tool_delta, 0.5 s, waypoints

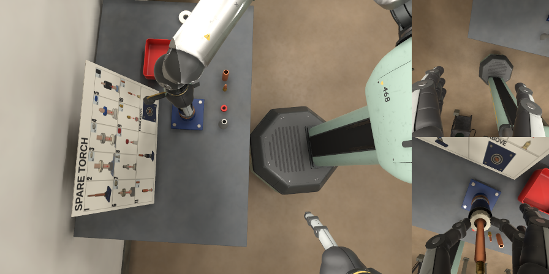R -72 716 210, 1 100 0, -41 0 91, 31, tips 0 -25 145, 23 78 145, 0 24 146, -23 78 145. L 233 535 -179, 0 100 0, -9 0 100, 126, tips 0 76 145, 23 -74 147, 0 -74 147, -23 -74 147. Base. Camera 880, 0 99 14, 100 0 0

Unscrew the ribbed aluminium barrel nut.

R500500500500500489505t500497499i500501500m500503500r500501500 L500500500500500500500 B500500500
